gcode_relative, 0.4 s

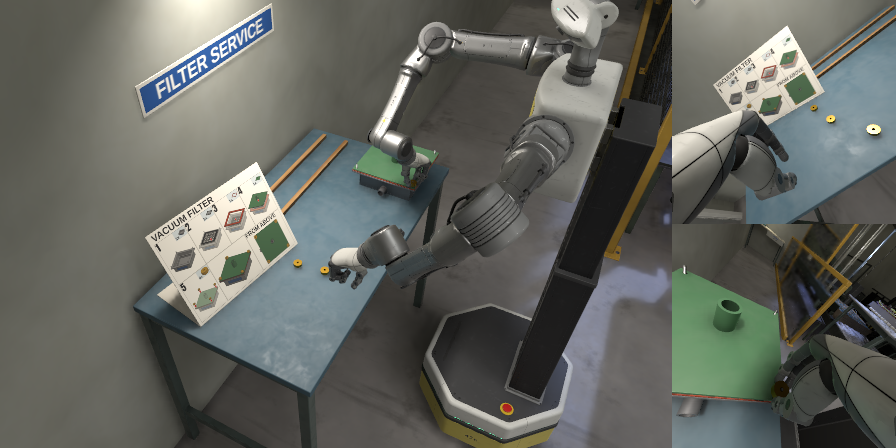R 457 -63 101, 0 -1 -100, -42 -91 0, 19, tips 15 32 134, 26 67 136, 7 67 135, -11 46 61. L 421 504 173, 0 0 -100, -100 0 0, 9, tips 16 -33 134, 16 -69 135, 7 -47 80, -11 -44 71. Base. Camera 10 1354 1250, 34 -65 -68, -88 -47 0

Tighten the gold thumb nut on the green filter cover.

T1 G91 G1 X0.0 Y-0.5 Z-0.1 A0.2 B0.3 C-47.3 S4.4
T1 M100 (thumb) -0.8 -1.0 0.4
T2 G91 G1 X0.0 Y0.0 Z0.0 A0.0 B0.0 C0.0 S9.2
